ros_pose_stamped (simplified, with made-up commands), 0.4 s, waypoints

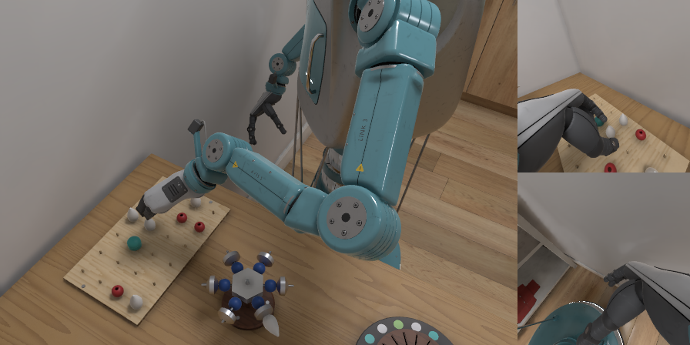R 195 -227 562, -16 77 -61, 78 -28 -56, 96, tips 15 -12 123, 21 106 124, 4 106 125. L 475 241 837, 28 -41 -87, -82 -57 0, 21, tips 15 -22 124, 15 -73 125, 6 -43 74. Base. Camera 333 858 1598, -7 -67 -74, -99 10 0
right_pose: {position: {x: 0.1948, y: -0.2270, z: 0.5620}, orientation: {x: -0.789, y: -0.429, z: -0.125, w: 0.421}}
right_gripper: {position: 0.0960}
right_thumb: {thumb_x: 0.0150, thumb_y: -0.0120, thumb_z: 0.1231}
right_index: {index_x: 0.0212, index_y: 0.1056, index_z: 0.1242}
right_middle: {middle_x: 0.0041, middle_y: 0.1063, middle_z: 0.1253}
left_pose: {position: {x: 0.4751, y: 0.2408, z: 0.8373}, orientation: {x: 0.856, y: -0.449, z: 0.226, w: 0.121}}
left_gripper: {position: 0.0213}
left_thumb: {thumb_x: 0.0150, thumb_y: -0.0218, thumb_z: 0.1241}
left_index: {index_x: 0.0152, index_y: -0.0728, index_z: 0.1252}
left_middle: {middle_x: 0.0058, middle_y: -0.0435, middle_z: 0.0738}
base: {forward: 0.0000, left: 0.0000, turn_left: 0.000}

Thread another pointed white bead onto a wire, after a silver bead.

left_pose: {position: {x: 0.4945, y: 0.2508, z: 0.8126}, orientation: {x: 0.856, y: -0.449, z: 0.226, w: 0.120}}
left_gripper: {position: 0.0155}
left_thumb: {thumb_x: 0.0153, thumb_y: -0.0249, thumb_z: 0.1241}
left_index: {index_x: 0.0153, index_y: -0.0693, index_z: 0.1252}
left_middle: {middle_x: 0.0057, middle_y: -0.0436, middle_z: 0.0740}
